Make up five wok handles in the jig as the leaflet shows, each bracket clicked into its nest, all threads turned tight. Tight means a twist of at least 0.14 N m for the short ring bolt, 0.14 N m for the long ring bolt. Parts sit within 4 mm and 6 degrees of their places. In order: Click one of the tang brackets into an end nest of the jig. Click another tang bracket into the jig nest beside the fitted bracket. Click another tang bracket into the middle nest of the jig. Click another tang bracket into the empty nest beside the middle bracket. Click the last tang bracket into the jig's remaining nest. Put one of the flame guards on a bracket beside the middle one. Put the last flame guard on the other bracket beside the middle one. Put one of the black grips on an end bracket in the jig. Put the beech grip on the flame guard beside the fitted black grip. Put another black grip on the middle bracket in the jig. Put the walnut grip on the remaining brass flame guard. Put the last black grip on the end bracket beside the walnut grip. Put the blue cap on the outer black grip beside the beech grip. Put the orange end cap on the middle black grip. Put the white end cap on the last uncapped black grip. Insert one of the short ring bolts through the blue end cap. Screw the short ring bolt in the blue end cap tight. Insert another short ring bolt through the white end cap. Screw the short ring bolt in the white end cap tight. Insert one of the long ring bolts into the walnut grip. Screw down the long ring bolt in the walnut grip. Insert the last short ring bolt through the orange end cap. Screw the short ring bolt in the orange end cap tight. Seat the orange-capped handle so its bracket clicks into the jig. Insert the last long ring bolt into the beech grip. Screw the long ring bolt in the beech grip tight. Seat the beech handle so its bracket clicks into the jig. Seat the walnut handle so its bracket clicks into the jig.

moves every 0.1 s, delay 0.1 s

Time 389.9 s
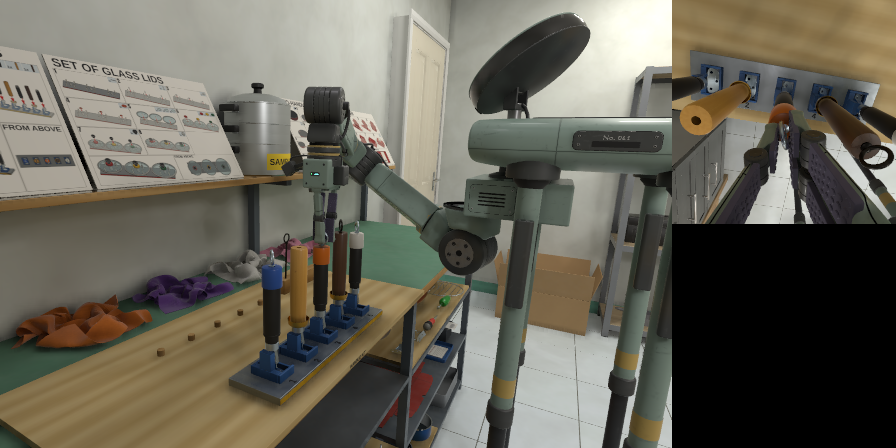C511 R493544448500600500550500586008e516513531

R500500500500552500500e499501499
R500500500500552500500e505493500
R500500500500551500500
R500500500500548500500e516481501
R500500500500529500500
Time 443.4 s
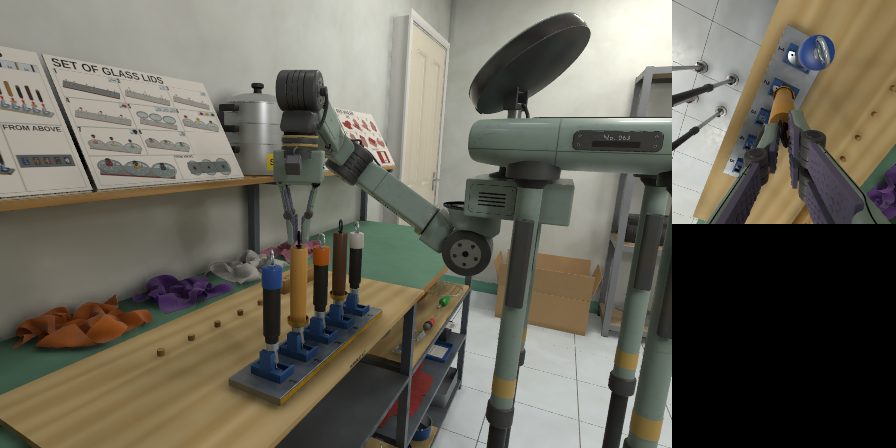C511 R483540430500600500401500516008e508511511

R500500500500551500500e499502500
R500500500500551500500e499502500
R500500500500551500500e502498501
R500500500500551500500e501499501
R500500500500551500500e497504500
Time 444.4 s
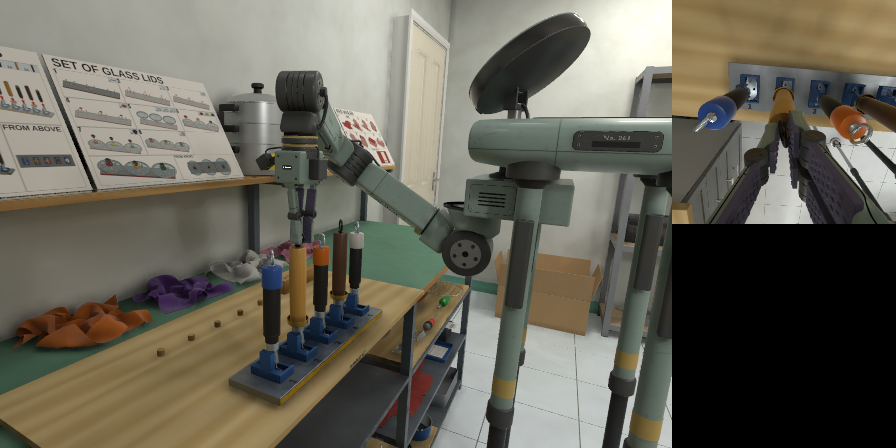C511 R483540431500600500550500587008e508511512

R500500500500552500500e501498500
R500500500500552500500
R500499500500548500500e510486501
R500499500500530500500
R499500501500511500500
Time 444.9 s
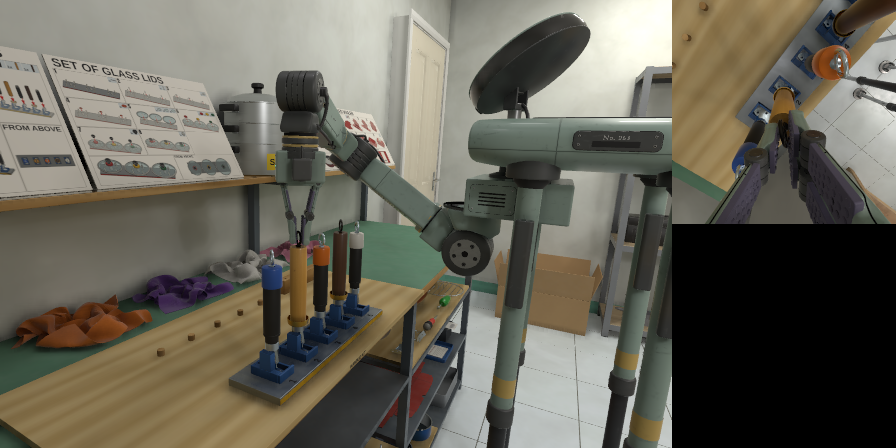C511 R484540430500600500600500509008e510508512

hold
hold
hold
R500500499500492500527
R500500499500483500500
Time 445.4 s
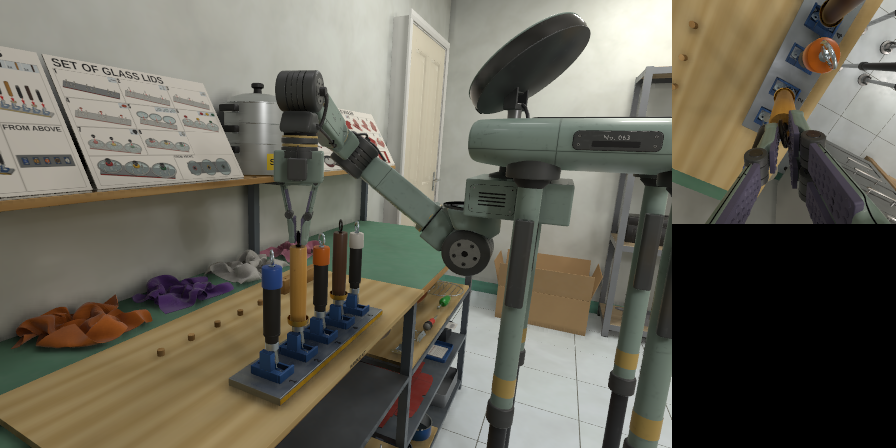C511 R483540431500600500600500499008e511507512

R500500500500473500500e490513498
R500500501500464500500
R500501500500455500500
R500501500500450500500
R500500500500446500500e486521493
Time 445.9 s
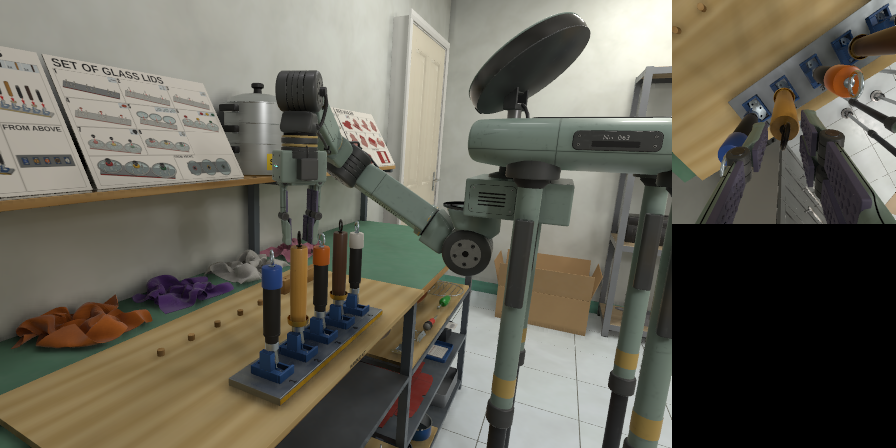C511 R483540431500600500585500553035e506513511

R500500500500445500500
R500500499500444500500e494510495
R500500500500444500500e499502498
R501500500500445500500e500500500
R501500500500446500500e500499500
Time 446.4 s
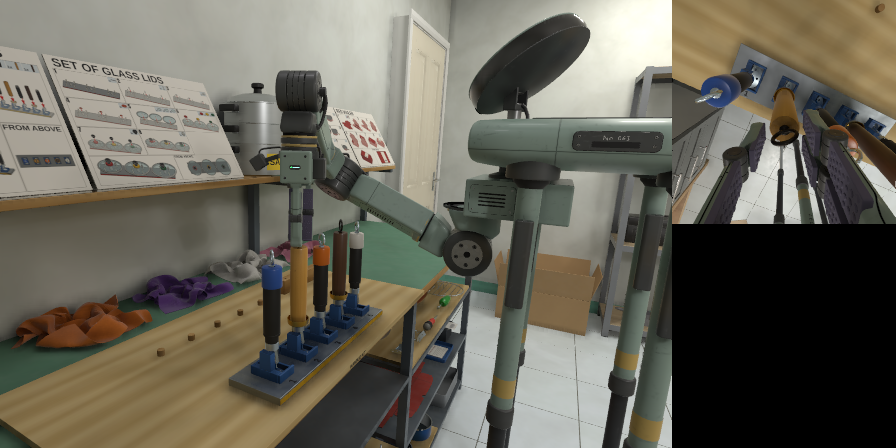C511 R483540431500600500496500600035e501521509

R500500500500446501500e500499500
R500500500500446501500e500500500
R500500500500446500500e500500500
R500500500500445500500e500500500
R500500500500446500500e500500500
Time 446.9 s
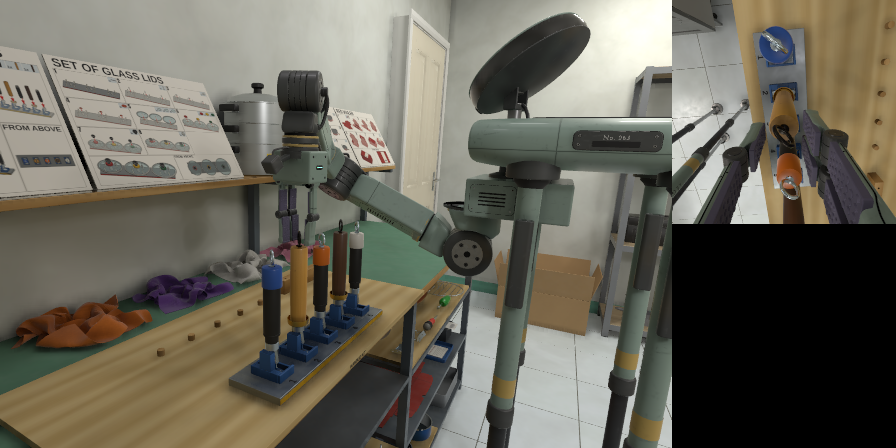C511 R483540431500600500412500548035e501521509

R500500500500445500500e500500500
R500500500500445500500e501499501
R500500500500446500500e501499500
R500500500500446500500e500500500
R500500500500445500500e500500500
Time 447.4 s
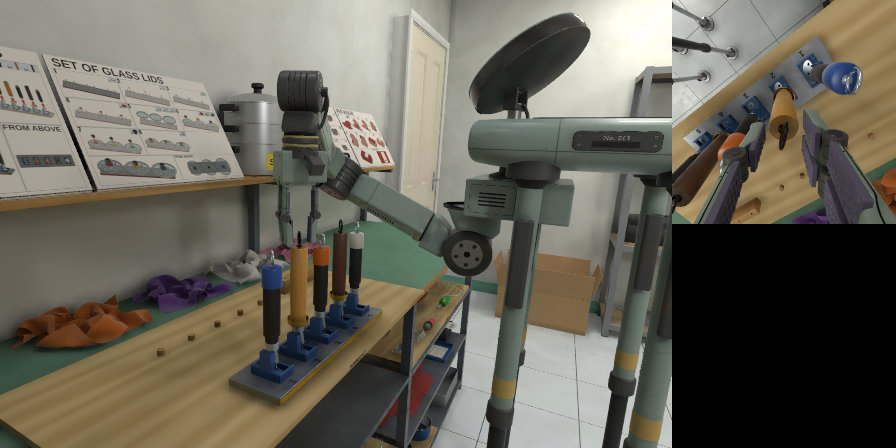C511 R483540431500600500414500449035e502521509

R500500500500444500500e500500500
R500500500500444500500e500500500
R500500500500445500500e500500500
R500500500500445500500e500500500
R500500500500445500500e500500500
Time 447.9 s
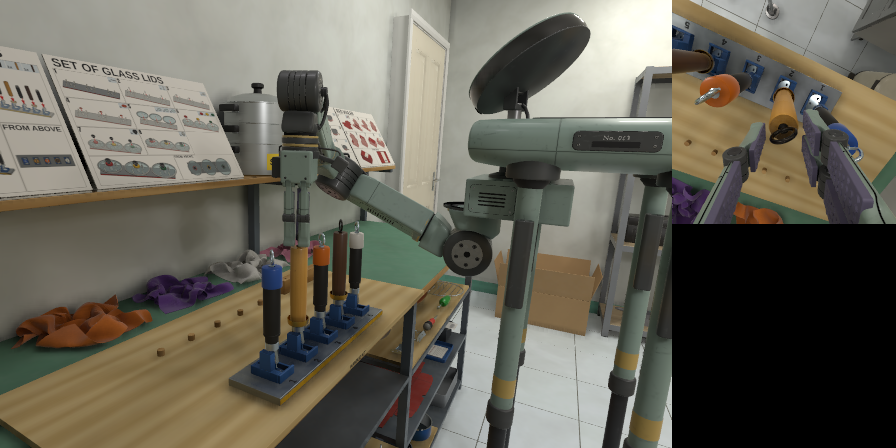C511 R484540430500600500501500400035e501521509

R500500500500446500500e500500500
R500500500500446500500e500500500
R499500500500449500500e500500500
R499500500500468500500
R500500500500488500500
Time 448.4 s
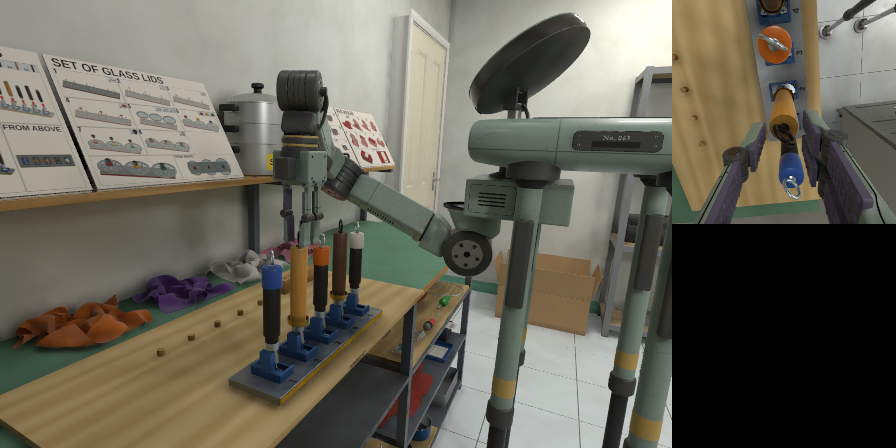C511 R483540431500600500586500449035e501521509

hold
hold
R500500500500501500474
hold
hold
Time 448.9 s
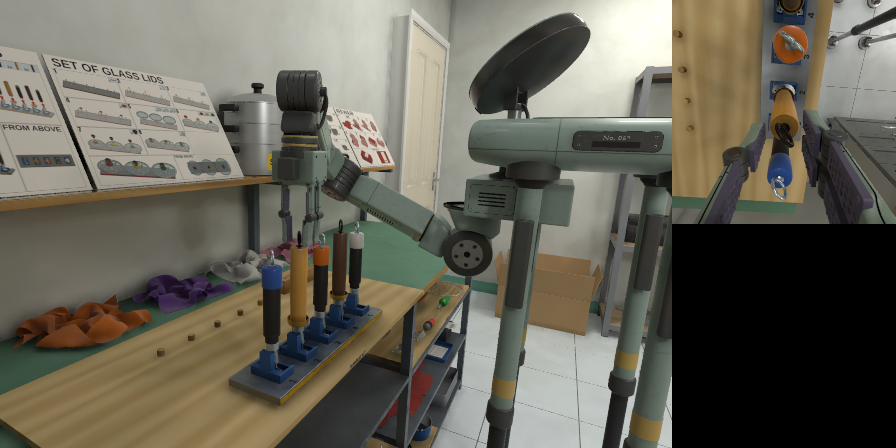C511 R483540431500600500591500458034e501521509

hold
hold
hold
R500500500500500500497
hold
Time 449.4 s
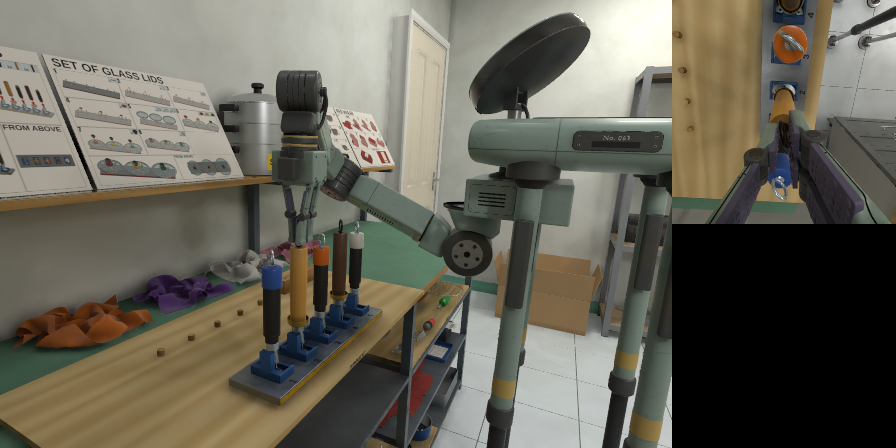C511 R483540431500600500590500457009e501521509

R500500500500503500500
R500500500500522500503
R500500500500543500500
R500500500500552500500e514478507
R500500500500554500500
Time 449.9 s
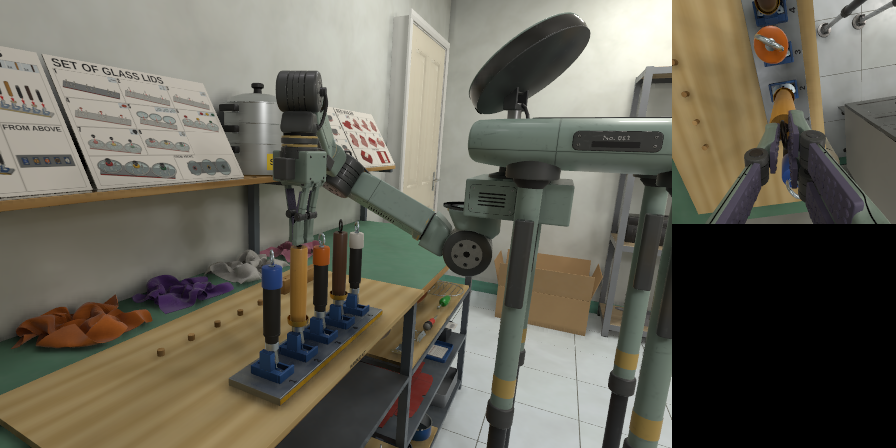C511 R483540430500600500564500423008e505515511

R500500500500554500500e509487503
R500500501500555500500e505493502
R500500500500555500500e501499500
R500500500500554500500e501499500
R500500500500554500500e500500500
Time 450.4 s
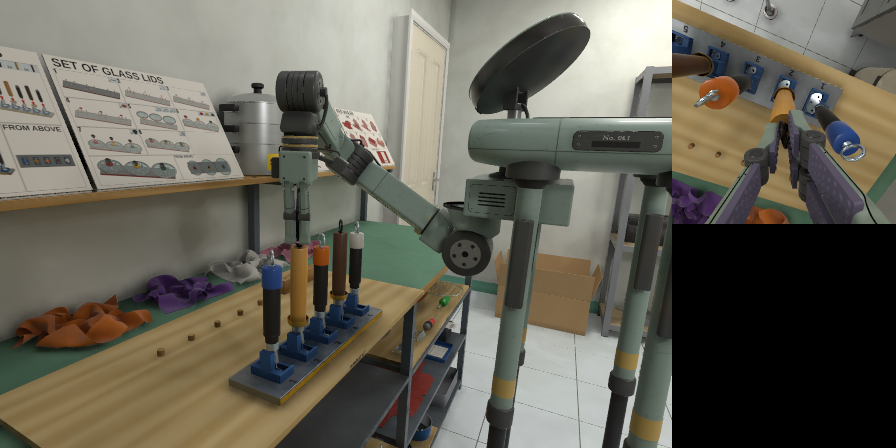C511 R483540431500600500467500406008e508511511

R500500500500554500500e497503500
R500501500500553500500e499501500
R500501500500553500500e501500500
R500500500500553500500e500501500
R500500500500555500500e501498501
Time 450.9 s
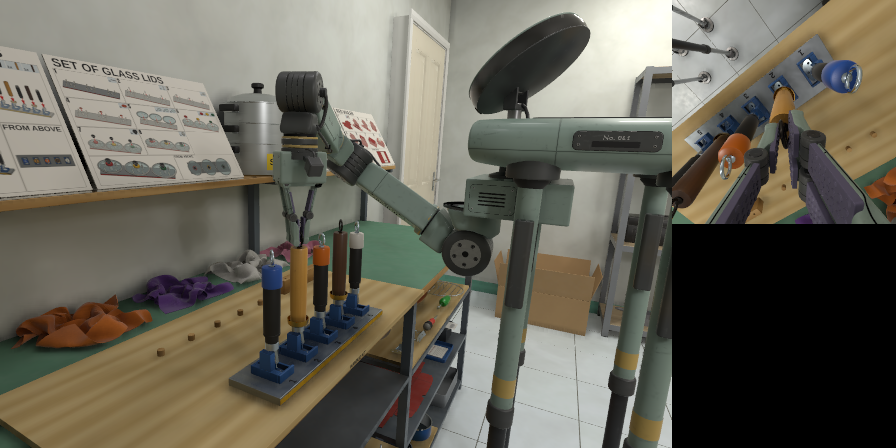C511 R483540431500600500405500469008e508511511

R500500500500555500500e500499501
R500500500500555500500e498503500
R500500500500554500500e500500500
R500500500500555500500e500501500
R500500500500553500500e501499500
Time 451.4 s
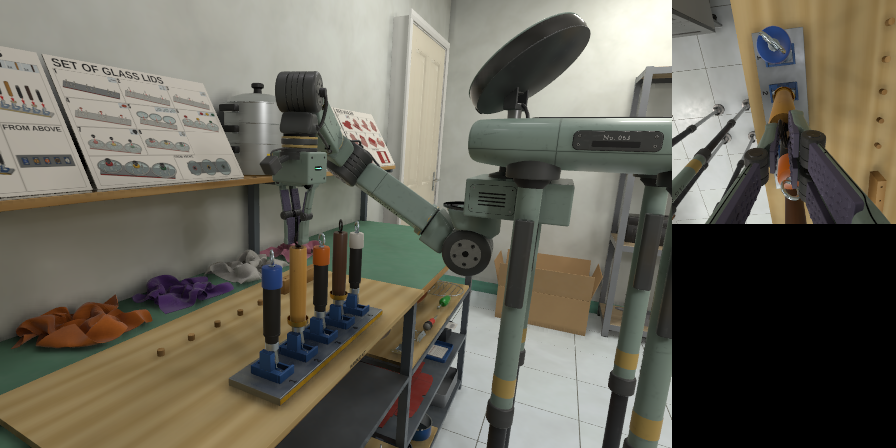C511 R483540431500600500425500566008e508511512

R500501500500554500500e501499500
R500500500500554500500e500500500
R500500500500553500500e499501500
R500500500500555500500e499501499
R500501500500552500500e499501499
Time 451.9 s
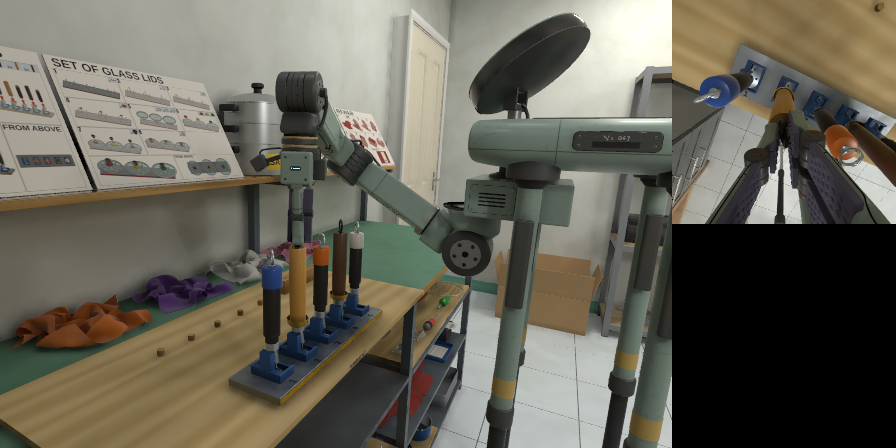C511 R483541431500600500518500598008e508511512

R500501500500545500500e499501499
R500500500500536500500
R500500500500526500500e500499499
R500500500500518500500e495506498
R500500500500509500500
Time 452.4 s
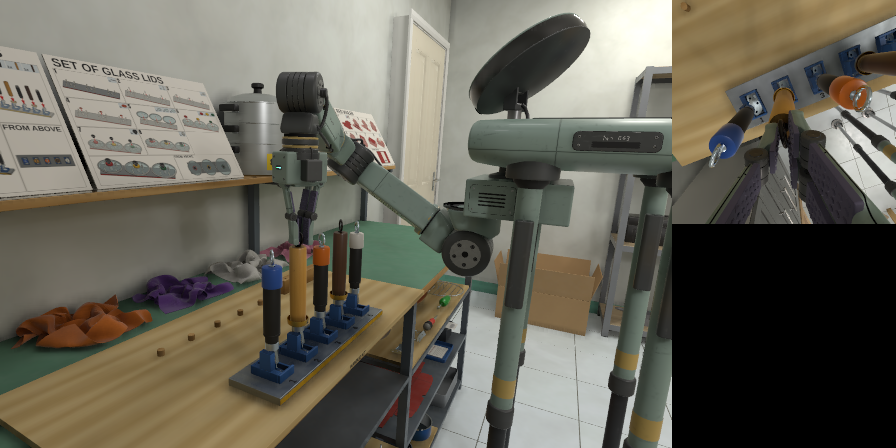C511 R483541431500600500581500558008e508511512

R500500500
hold
R500500500500500500500
hold
R500500500500502500500
R500500500500512500500
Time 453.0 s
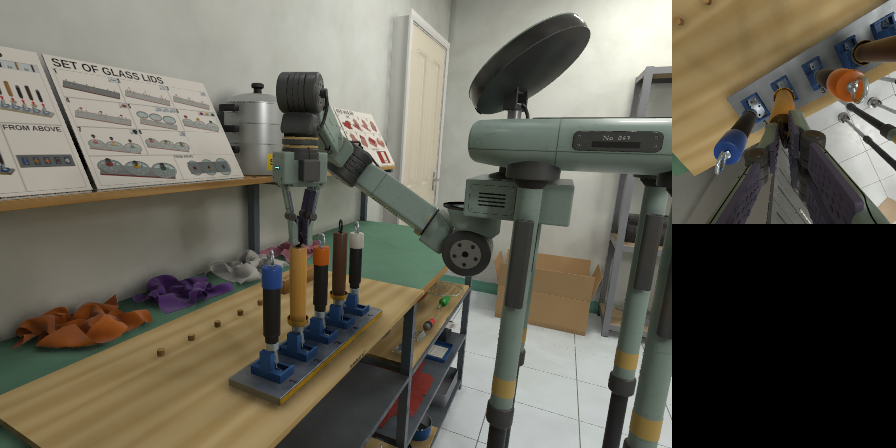C511 R483541431500600500586500551008e507512512

R500500500500521500500e504494500
R500500500500516500500
hold
hold
R500500500500513500500
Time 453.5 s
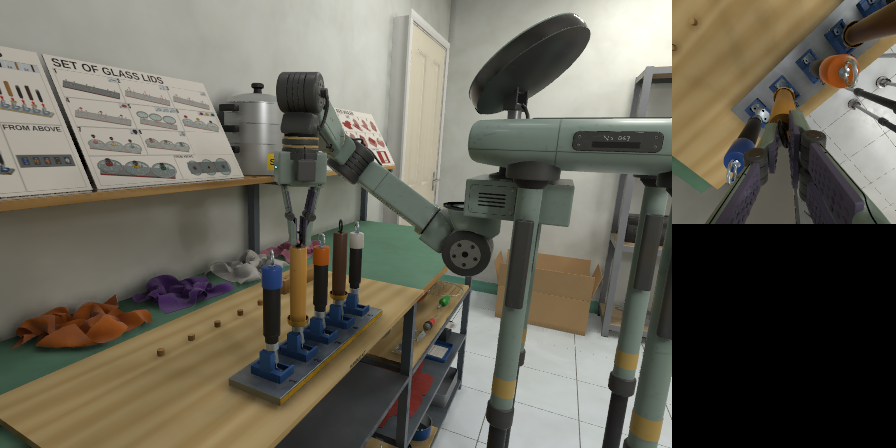C511 R483541430500600500595500532009e508510512

R500500500500523500500
R500500500500517500500
hold
hold
R500500501500508499500e499500500
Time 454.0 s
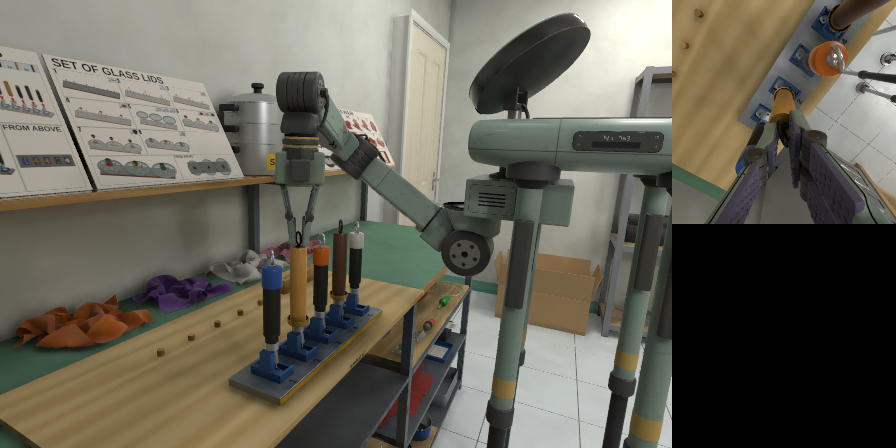C511 R483541430500600500600500510010e511507512

R500500501500514499500
R500500500500510500500e500500500
hold
R500500500500501500500
hold
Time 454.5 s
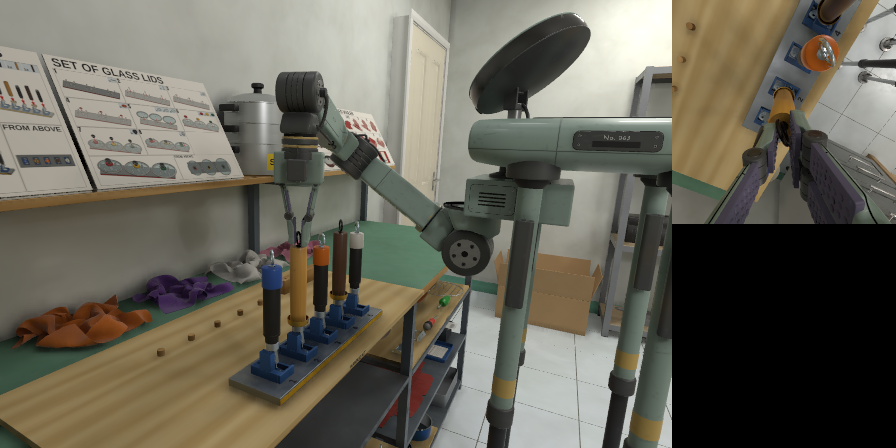C511 R483541430500600500600500497010e511507512

R500500500500500500524
R500500500500493500500
R500501500500484500500
R500501500500474500500
R500500500500465500500
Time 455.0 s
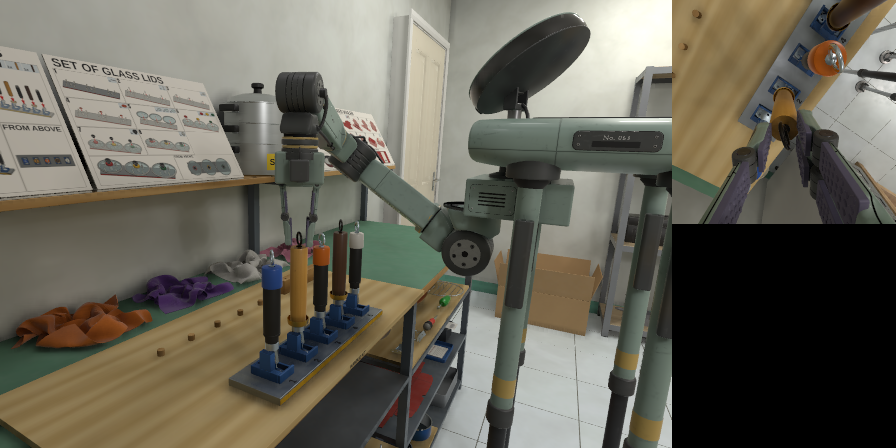C511 R483541430500600500599500513028e510509512

R500500500500458500500e488517496
R500500500500453500500
R500500500500450500500
R500500500500450500500e488518493
R500500500500450500500
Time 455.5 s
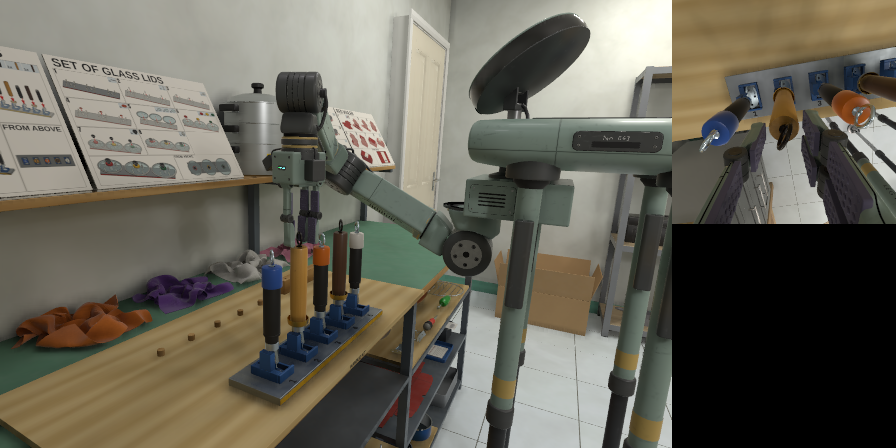C511 R483541431500600500556500583034e504517510

R499500500500449501500e496507497
R500500500500450501500e500499500
R501500500500451500500e501498500
R500501500500450500500e500499500
R499501500500450500500e500500500
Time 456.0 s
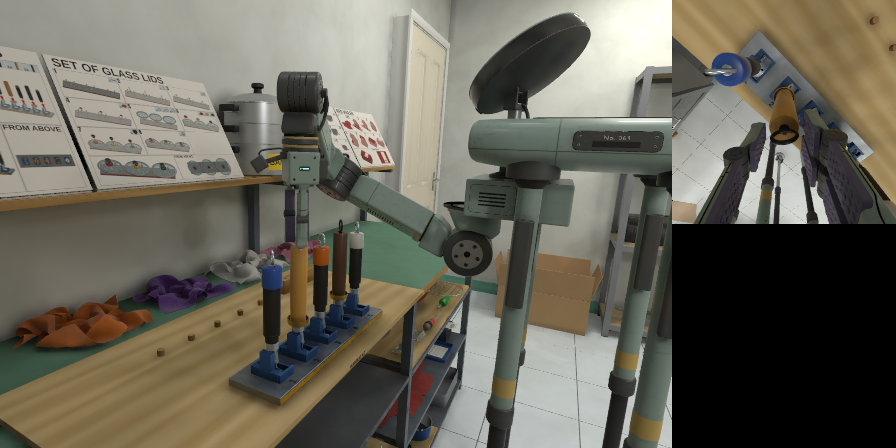C511 R483541431500600500456500590034e501521509

R500500500500449500500e500500500
R501500500500450500500e500500500
R500499500500451500500e500499500
R500500500500454500500e500500500
R500500500500471500500
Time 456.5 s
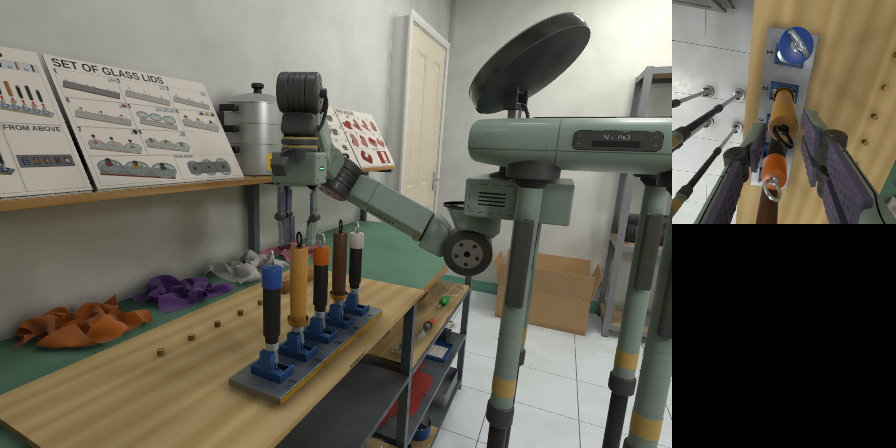C511 R483541431500600500404500527034e501521509

R500500500500489500500
hold
hold
R500500500500500500474
hold
hold
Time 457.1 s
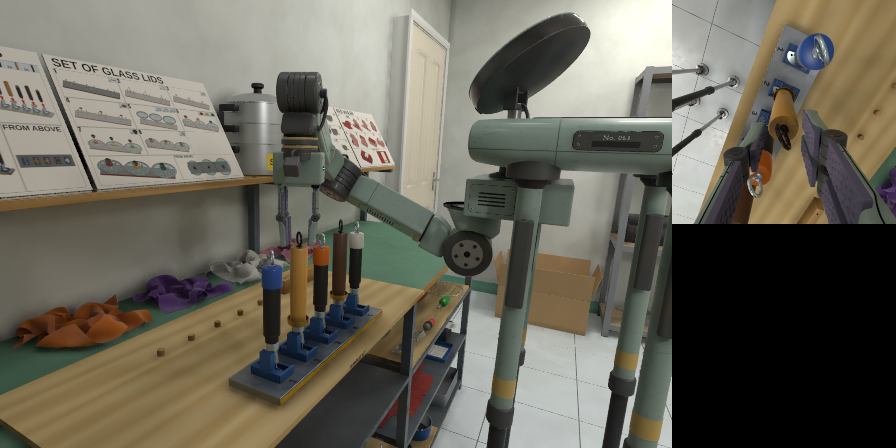C511 R483541431500600500400500509032e501521509

hold
hold
hold
hold
hold
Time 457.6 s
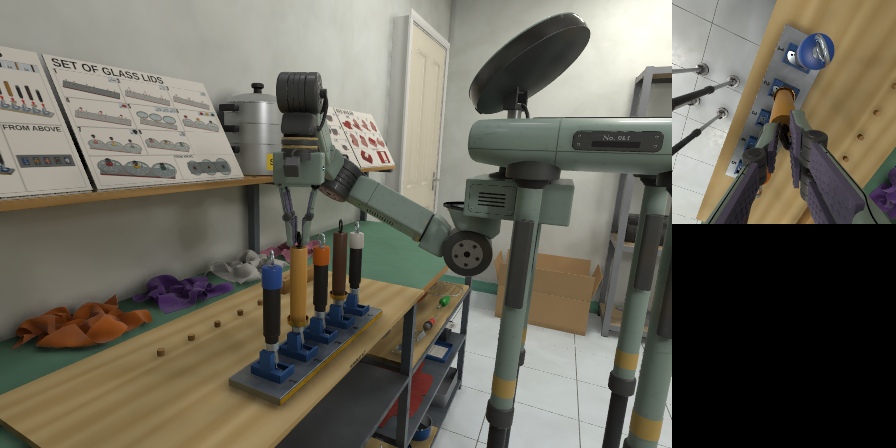C511 R483541431500600500400500508010e501522509

R500500500500504500500
R500500500500510500500
R500500500500510500500
hold
hold
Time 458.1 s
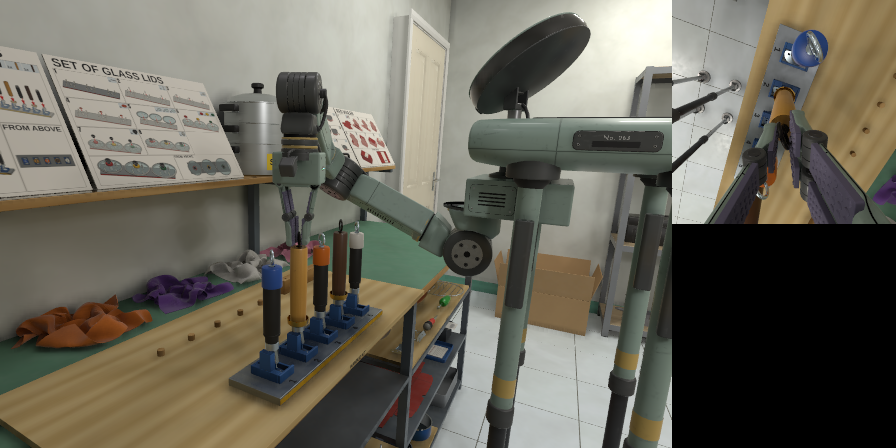C511 R483541431501600500402500518010e501521509

R500500500500509501500
R500500500500516501500
R500500500500512500500
hold
hold
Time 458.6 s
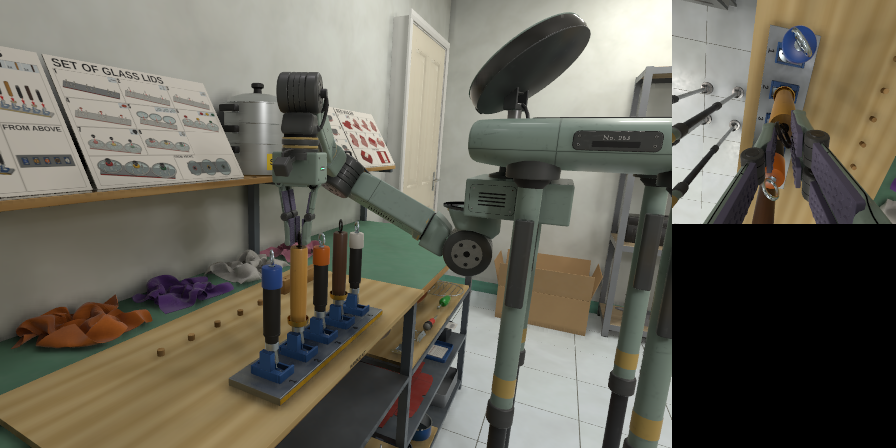C511 R484541431500600500405500531013e502519510

R499500499500493500500
R499500499500484500510
R500500500500479501503
R500500500500478501500e499503501
R500500500500485500500
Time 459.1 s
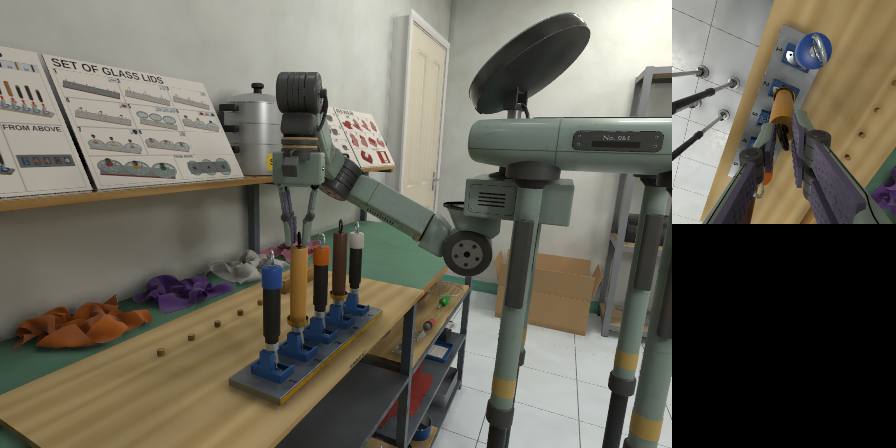C511 R483541431500600500400500503015e501521509

hold
hold
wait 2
R500501500
R500504500
R500507500e501500504
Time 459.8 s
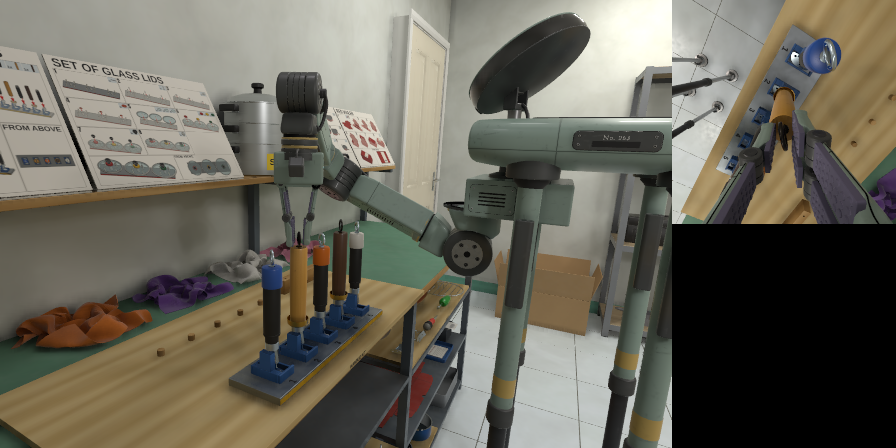C511 R483541430500600500400500498015e501521509

R500509500e503497506
R501511500e503497506
R500515500e503499507
hold
R498515500
